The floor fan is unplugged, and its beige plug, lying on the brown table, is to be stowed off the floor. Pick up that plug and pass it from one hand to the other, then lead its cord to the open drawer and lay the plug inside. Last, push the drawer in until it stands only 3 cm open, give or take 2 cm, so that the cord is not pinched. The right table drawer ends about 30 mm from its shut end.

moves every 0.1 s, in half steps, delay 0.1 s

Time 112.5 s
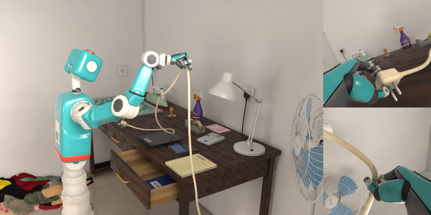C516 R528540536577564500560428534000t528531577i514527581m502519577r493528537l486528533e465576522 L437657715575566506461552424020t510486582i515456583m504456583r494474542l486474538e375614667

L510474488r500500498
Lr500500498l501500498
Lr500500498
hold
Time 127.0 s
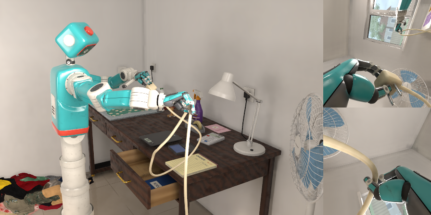C516 R524560458572558462567428517000t528531577i514527580m502521579r493528537l486528533e448560502 L486567584570557456479575563019t512485582i517457583m505457583r494472537l486473533e423580646

hold
hold
hold
hold
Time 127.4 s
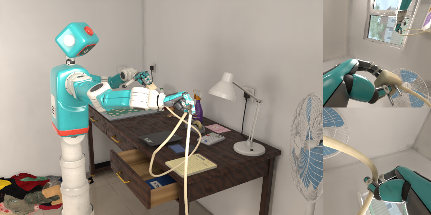C516 R524560458572558462567428517000t528531577i514527580m502521579r493528537l486528533e448560502 L486567584570557456479575563019t512485582i517457583m505457583r494472537l486473533e423580646

hold
hold
hold
hold
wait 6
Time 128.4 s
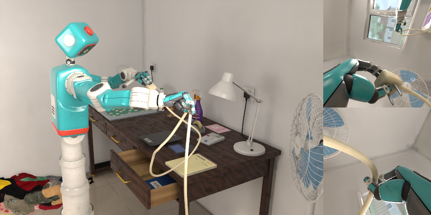C516 R524560458572558462567428517000t528531577i514527580m502521579r493528537l486528533e448560502 L486567584570557456479575563019t512485582i517457583m505457583r494472537l486473533e423580646

hold
hold
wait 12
Lt502474490i497516493
hold
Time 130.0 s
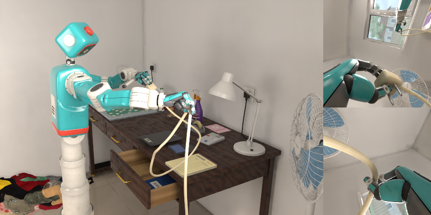C516 R524560458572558462567428517000t528531577i514527580m502521579r493528537l486528533e448560502 L486567584570557456479575563019t512485582i517456583m505457583r494472537l486473533e423580646

hold
hold
hold
hold
